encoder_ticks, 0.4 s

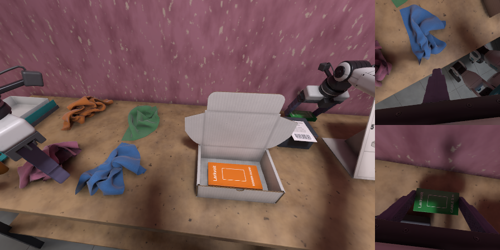R joints 87 50 -89 39 87 -62 2, 663 -574 62, 42 -13 -90, -22 -97 3, 108. L joints 91 65 -71 120 104 -99 25, 378 253 162, 2 -14 -99, -53 -84 10, 0. Torso joints 296. Base. Head -6 40. Camera 154 -9 474, 76 -8 -65, -11 -99 0
3037,2615,1031,2491,3039,1347,2076,108,3083,2792,1235,3414,3228,919,2332,0,296,0,0,2048,1978,2507

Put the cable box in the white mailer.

3129,2700,1029,2705,2998,1209,2193,102,3080,2794,1234,3416,3225,922,2331,0,298,0,0,2048,1977,2507
